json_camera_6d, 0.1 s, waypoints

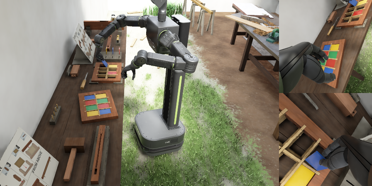R -337 -298 2221, 53 67 51, -85 44 31, 0, tips 12 33 105, 17 45 106, 4 45 105, -10 43 103, -24 42 92. L -66 -103 1609, -2 83 56, 87 29 -40, 39, tips 13 -14 105, 17 -65 106, 3 -65 105, -11 -66 102, -23 -68 92. Base. Camera 1076, 2 -83 -55
{"right": {"position": [-0.337, -0.298, 2.221], "rotation": [0.018, 0.599, -0.800, -0.845, 0.437, 0.308], "gripper": 0.000, "thumb": [0.012, 0.033, 0.105], "index": [0.017, 0.045, 0.106], "middle": [0.004, 0.045, 0.105], "ring": [-0.010, 0.043, 0.103], "little": [-0.024, 0.042, 0.092]}, "left": {"position": [-0.066, -0.103, 1.609], "rotation": [0.489, -0.477, 0.730, 0.872, 0.288, -0.395], "gripper": 0.039, "thumb": [0.013, -0.014, 0.105], "index": [0.017, -0.065, 0.106], "middle": [0.003, -0.065, 0.105], "ring": [-0.011, -0.066, 0.102], "little": [-0.023, -0.068, 0.092]}, "base": [0.000, 0.000, 0.000]}

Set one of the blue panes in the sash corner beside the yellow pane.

{"right": {"position": [-0.335, -0.298, 2.227], "rotation": [0.099, 0.514, -0.852, -0.839, 0.504, 0.207], "gripper": 0.000, "thumb": [0.012, 0.043, 0.101], "index": [0.017, 0.040, 0.104], "middle": [0.004, 0.044, 0.104], "ring": [-0.010, 0.042, 0.102], "little": [-0.024, 0.043, 0.092]}, "left": {"position": [-0.066, -0.104, 1.610], "rotation": [0.488, -0.477, 0.731, 0.872, 0.288, -0.395], "gripper": 0.039, "thumb": [0.013, -0.014, 0.105], "index": [0.017, -0.065, 0.106], "middle": [0.003, -0.065, 0.105], "ring": [-0.010, -0.066, 0.102], "little": [-0.023, -0.068, 0.092]}, "base": [0.000, 0.000, 0.000]}
